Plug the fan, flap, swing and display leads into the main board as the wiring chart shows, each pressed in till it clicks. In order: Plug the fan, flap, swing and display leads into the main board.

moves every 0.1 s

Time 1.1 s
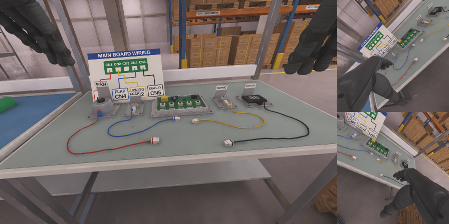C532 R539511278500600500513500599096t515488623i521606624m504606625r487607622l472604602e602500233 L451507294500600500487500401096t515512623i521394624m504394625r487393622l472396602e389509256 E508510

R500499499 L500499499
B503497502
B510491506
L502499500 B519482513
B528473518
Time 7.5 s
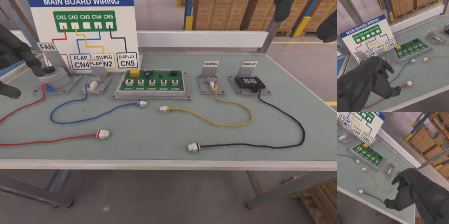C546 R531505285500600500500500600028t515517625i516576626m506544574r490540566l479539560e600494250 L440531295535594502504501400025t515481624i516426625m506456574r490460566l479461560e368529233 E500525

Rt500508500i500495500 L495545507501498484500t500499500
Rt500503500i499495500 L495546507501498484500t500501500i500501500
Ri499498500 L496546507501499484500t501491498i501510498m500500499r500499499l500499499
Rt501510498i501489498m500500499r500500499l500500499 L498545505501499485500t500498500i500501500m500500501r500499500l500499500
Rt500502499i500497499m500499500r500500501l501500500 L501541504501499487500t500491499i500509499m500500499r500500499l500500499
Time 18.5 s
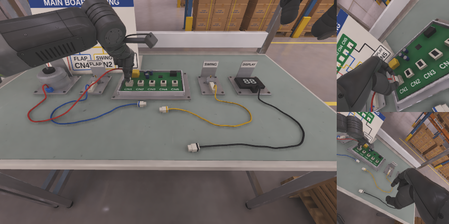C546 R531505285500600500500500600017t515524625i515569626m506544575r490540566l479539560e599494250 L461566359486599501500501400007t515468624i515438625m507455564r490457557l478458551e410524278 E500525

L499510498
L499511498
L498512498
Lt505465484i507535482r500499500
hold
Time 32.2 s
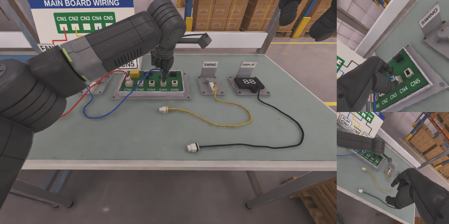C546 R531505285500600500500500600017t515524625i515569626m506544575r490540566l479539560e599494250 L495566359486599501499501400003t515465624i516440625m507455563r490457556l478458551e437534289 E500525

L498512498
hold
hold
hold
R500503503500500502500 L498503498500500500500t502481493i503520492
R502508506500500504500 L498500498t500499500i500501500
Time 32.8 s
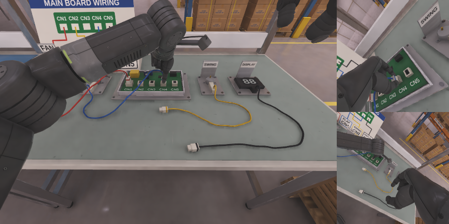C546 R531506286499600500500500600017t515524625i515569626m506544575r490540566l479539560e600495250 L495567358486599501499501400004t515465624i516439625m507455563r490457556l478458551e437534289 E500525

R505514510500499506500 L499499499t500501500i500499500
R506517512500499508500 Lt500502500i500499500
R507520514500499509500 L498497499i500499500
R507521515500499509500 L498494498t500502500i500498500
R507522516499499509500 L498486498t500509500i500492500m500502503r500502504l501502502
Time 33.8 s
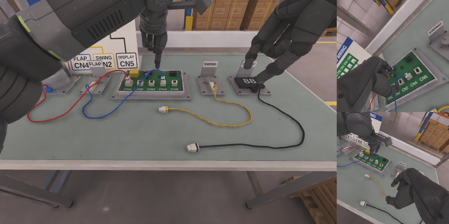C546 R538528302467594497495501600017t515524625i515569626m506544575r490540566l479539560e618519251 L488547352489599501500501400019t515477624i515429625m506457572r490459564l478461556e433525285 E500525

R506522515500499509500e514523493 L464478468500500498500r500500502l501501503
R507522516499499509500e512522494 L462484465499500498500m500500501
R507522516499499509500e512522493 L461487464499500498500m500500501r500500502l500500502
R507522516500499510500 L461488464499500498500
R507523515500499510500 L461489464499500498500
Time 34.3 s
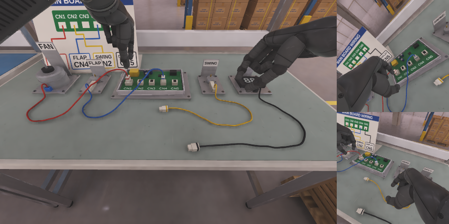C547 R541538310452588495492501600017t515524625i515569626m506544575r490540566l479539560e625530247 L471539336492600501500501400019t515477624i515429625m506457574r490459566l478461559e410523278 E500525

R507522516500499509500 L461488464499500498500
R507522516500499509500 L461488463499499498500e463499476
R506523515500499509500 L461488463499499498500e462493469
R504524512500499509500 L461488464499500498500e464496468
R502525510500499509500 L461488464499500498500e466501468
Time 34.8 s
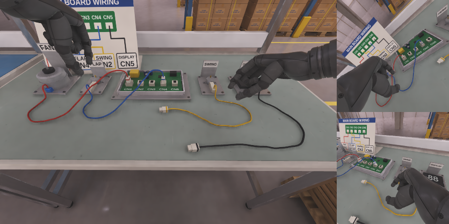C546 R544552319437578493490500599017t515524625i515569626m506544575r490540566l479539560e628540244 L450533316497600501501501400019t515477624i515429625m506457574r490459566l478461560e390523264 E500525

R500526508499500508500 L461489464499500498500e470504469
R498524506499500507500 L462488465e471499463
R496520502500499506500 L467488468499500499500
R497516500500499504500 L472490473499500498500
R498510499500500503500 L480493481
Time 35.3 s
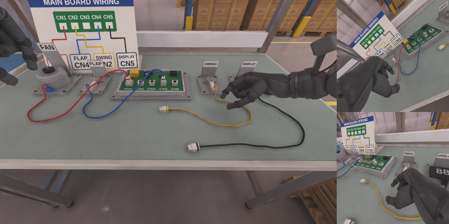C546 R543563321430571492488500599017t515524625i515569626m506544575r490540566l479539560e630545242 L433527299500600500501500400019t515477624i515429625m506457574r490459566l478461560e376524247 E500525

R498506499 L486495487
R499503499 L493497493
hold
hold
hold
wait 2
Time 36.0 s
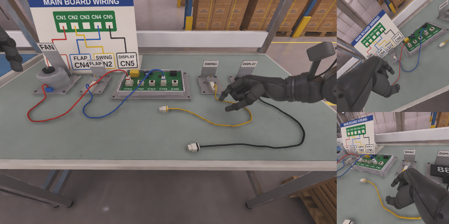C546 R542565321429570492489500599017t515524625i515569626m506544575r490540566l479539560e630546242 L430527297500600500501500400019t515477624i515429625m506457574r490459566l478461560e374525244 E500525

R499498500 L501499499
hold
hold
hold
B500501500
B502509500
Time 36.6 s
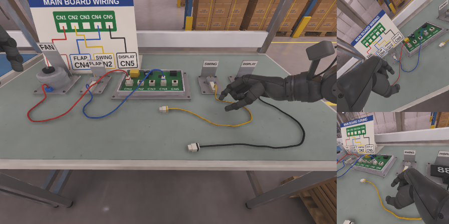C546 R542564321429570492489500599017t515524625i515569626m506544575r490540566l479539560e630546242 L430527297500600500501500400019t515477624i515429625m506457574r490459566l478461560e374525244 E500525

B504523499
B507537498
B509548497
B509553497
B509552497
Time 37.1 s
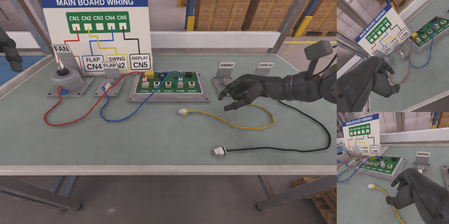C546 R541564322429570492489500599017t515524625i515569626m506544575r490540566l479539560e630546242 L430527297500600500501500400019t515477624i515429625m506457574r490459566l478461560e374525244 E500525

B508545498
B506533499
B503517499
R504499498
hold
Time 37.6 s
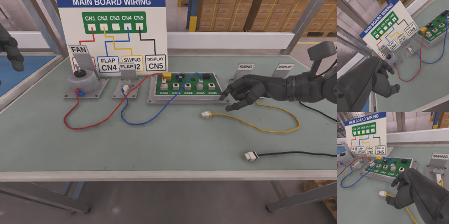C546 R543564321429570492489500599017t515524625i515569626m506544575r490540566l479539560e631546241 L431527297500600500501500400019t515477624i515429625m506457574r490459566l478461560e375525244 E500525

hold
hold
hold
hold
hold
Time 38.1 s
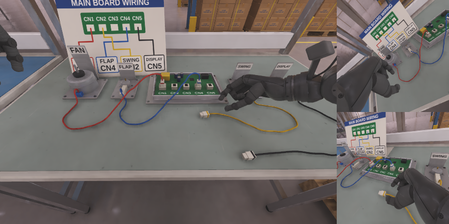C546 R542564321429570492489500599017t515524625i515569626m506544575r490540566l479539560e630546242 L430527297500600500501500400019t515477624i515429625m506457574r490459566l478461560e374525244 E500525

R500500499t500502500i500499500
R495505499
R489512500500499500500
R484517501
R483519501
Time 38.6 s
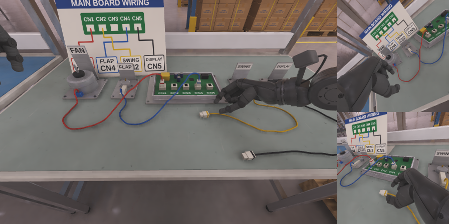C546 R538569322429570491488500599015t515526625i515568626m506544575r490540566l479539560e629547244 L430527297500600500501500400019t515477624i515429625m506457574r490459566l478461560e374525244 E500525

R485517500501499501500
R488514499
R492510499500500500500
R495506499
R498503499
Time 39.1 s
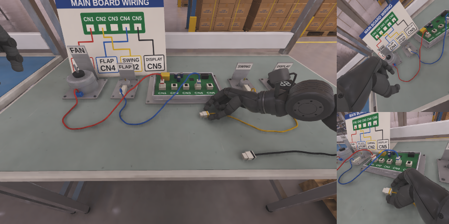C546 R532576322429569491487500599015t515526625i515568626m506544575r490540566l479539560e627549248 L430527297500600500501500400019t515477624i515429625m506457574r490459566l478461560e374525244 E500525

hold
hold
R499499499t500505500i500494500
hold
R498498499t499506500i500494500
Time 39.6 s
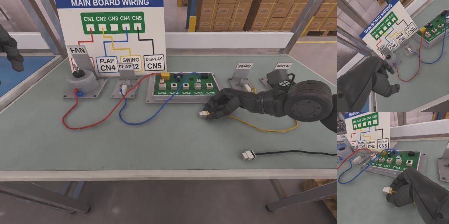C546 R532577322429569491487500599010t516529625i515564626m506544575r490540566l479539560e627549248 L430527297500600500501500400019t515477624i515429625m506457574r490459566l478461560e374525244 E500525

R498498499t499505500i500494500
Rt499505500i500494500
Rt500503499i501496499
Rt501509497i502491497m500500498r500500498l500500499
Rt501514495i502487495m500500497r500500497l500500497
